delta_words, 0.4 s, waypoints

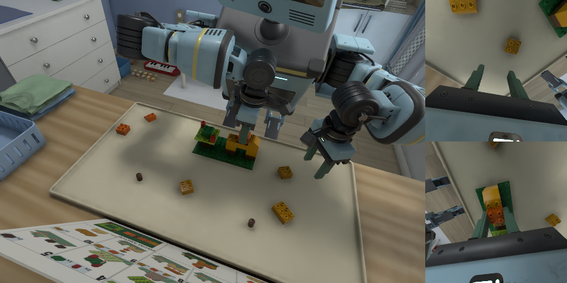R 121 457 469, 0 100 0, -32 0 -95, 31. L 303 473 379, -1 100 1, -18 -1 98, 52. Base. Camera 552, 4 72 69, 100 -6 0

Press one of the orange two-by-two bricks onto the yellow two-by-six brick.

R right 1 down 7 tipaway 0 close 31 L right 0
